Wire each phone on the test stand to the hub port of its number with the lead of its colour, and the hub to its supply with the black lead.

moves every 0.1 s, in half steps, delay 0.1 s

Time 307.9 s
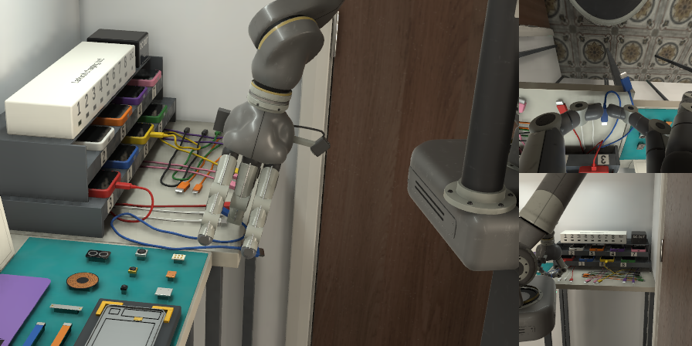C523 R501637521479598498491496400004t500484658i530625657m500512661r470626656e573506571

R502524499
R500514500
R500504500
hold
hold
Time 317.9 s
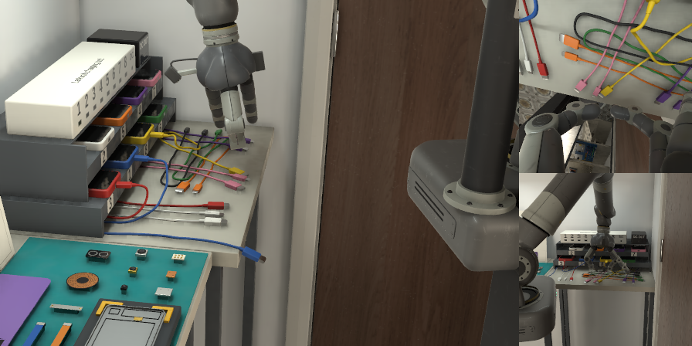C523 R498630580521597488504511599014t500480658i530625657m500518660r470625657e569514578

R490532504499520494500
R498528501
R502516499500500500500
R500506500
hold
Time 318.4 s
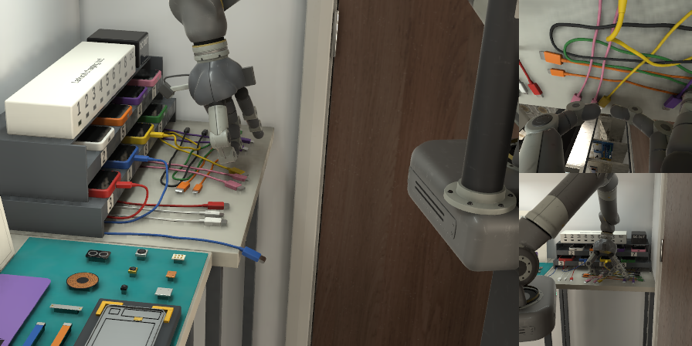C523 R497636581523596485513512598014t500480658i530625657m500518660r470625657e565518580

hold
R507498493
R515500486
R519500481
R519500478
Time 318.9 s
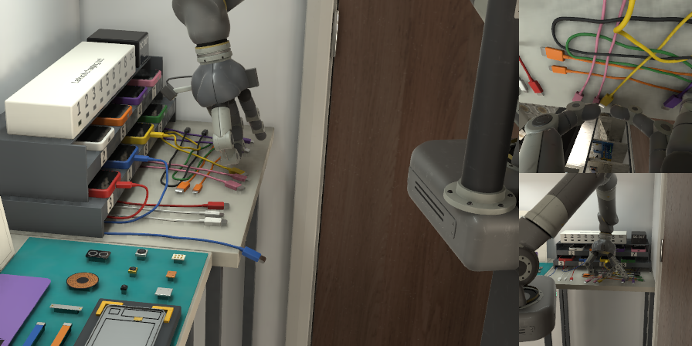C523 R499636578523596486513512598014t500480658i530625657m500518660r470625657e567516579

R519500474
R519502469
R517502471
R513502475
R511502479e507496500
